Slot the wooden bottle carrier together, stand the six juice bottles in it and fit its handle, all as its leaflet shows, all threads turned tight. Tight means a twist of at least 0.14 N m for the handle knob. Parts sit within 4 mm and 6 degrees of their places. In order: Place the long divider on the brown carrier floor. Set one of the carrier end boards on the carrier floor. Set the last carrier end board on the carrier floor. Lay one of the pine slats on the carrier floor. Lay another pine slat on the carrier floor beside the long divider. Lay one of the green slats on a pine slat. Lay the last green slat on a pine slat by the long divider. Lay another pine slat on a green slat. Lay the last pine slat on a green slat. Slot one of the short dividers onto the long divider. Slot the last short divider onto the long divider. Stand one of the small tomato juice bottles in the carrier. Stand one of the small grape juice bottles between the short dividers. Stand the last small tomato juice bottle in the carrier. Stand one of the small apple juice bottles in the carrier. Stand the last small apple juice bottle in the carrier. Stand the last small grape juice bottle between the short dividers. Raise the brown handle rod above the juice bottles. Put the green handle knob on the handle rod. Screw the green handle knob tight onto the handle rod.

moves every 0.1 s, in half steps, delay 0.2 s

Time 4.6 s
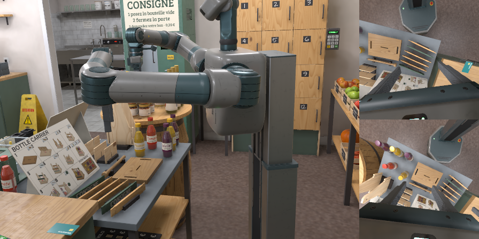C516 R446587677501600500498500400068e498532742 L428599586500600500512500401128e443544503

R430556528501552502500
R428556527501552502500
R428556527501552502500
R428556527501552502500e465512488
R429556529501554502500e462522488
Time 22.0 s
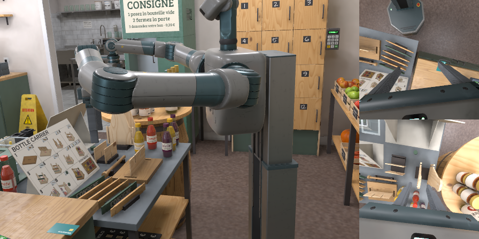C516 R407600744500600500525500597050e492543741 L427593539500600500512500401128e461539463

R503580498
R503584498500500500500
R502586499
R502586499
R503582498
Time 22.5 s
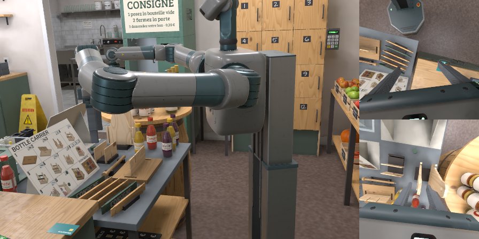C516 R407614744500600500525500597050e492546742 L427593539500600500512500401128e461539463

R503576498
R503558498
R503540498
R502520496
R502508496
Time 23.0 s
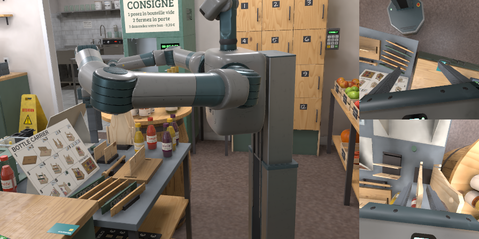C516 R407630744500600500525500597050e491550741 L427593539500600500512500401128e461539463

hold
R502498499
R502498499500500500460
R502498499500500500460
R502496499500500500460
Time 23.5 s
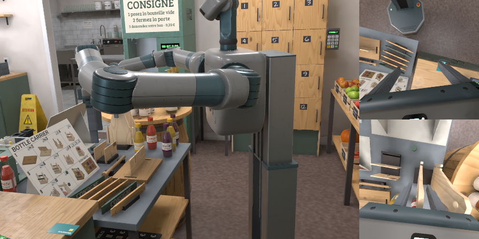C516 R407632744500600500525500597050e491550741 L427593539500600500512500401128e461539463

R503496498500500500483
hold
hold
hold
hold
hold
